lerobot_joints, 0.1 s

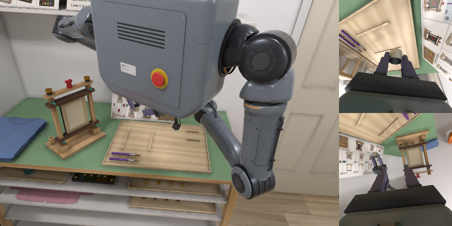R joints -4 13 -55 122 -41 -44 19, 188 189 1088, 5 86 -51, -100 7 1, 46. L joints 37 78 -71 94 -53 13 10, 345 415 959, 0 -44 -90, 100 -2 1, 35. Torso joints 691. Base. Camera -476 -330 1593, 72 45 -52, 56 -83 5
{"right_j1.pos": -3.8, "right_j2.pos": 12.8, "right_j3.pos": -54.6, "right_j4.pos": 121.6, "right_j5.pos": -41.5, "right_j6.pos": -43.6, "right_j7.pos": 18.9, "right_grip.pos": 49, "left_j1.pos": 36.5, "left_j2.pos": 77.6, "left_j3.pos": -70.5, "left_j4.pos": 94.2, "left_j5.pos": -52.6, "left_j6.pos": 13.2, "left_j7.pos": 10.0, "left_grip.pos": 37, "t1.pos": 691.4, "forward.pos": 0.0, "left.pos": 0.0, "turn_left.pos": 0.0}

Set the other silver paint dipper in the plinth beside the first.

{"right_j1.pos": -3.8, "right_j2.pos": 12.8, "right_j3.pos": -54.6, "right_j4.pos": 121.6, "right_j5.pos": -41.4, "right_j6.pos": -43.6, "right_j7.pos": 18.9, "right_grip.pos": 49, "left_j1.pos": 35.2, "left_j2.pos": 80.8, "left_j3.pos": -71.0, "left_j4.pos": 89.5, "left_j5.pos": -53.0, "left_j6.pos": 18.5, "left_j7.pos": 3.6, "left_grip.pos": 0, "t1.pos": 691.4, "forward.pos": -0.1, "left.pos": 0.2, "turn_left.pos": 0.0}
